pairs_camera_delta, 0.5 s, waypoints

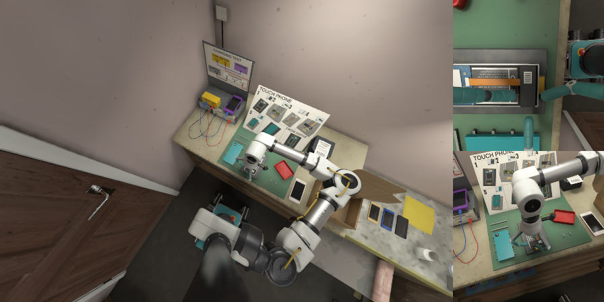R 131 112 946, 1 36 93, -87 47 -17, 42, tips 0 -27 168, 23 14 167, -24 14 167. Camera 1755, 0 -36 -93

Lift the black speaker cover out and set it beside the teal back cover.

position x=+1 y=+5 z=+13 rotation rx=+0.0 ry=+0.1 rz=+0.4 grip=-1 thumb thumb_x=+0 thumb_y=-1 thumb_z=-1 index index_x=+0 index_y=+0 index_z=+0 middle middle_x=+0 middle_y=+0 middle_z=+0
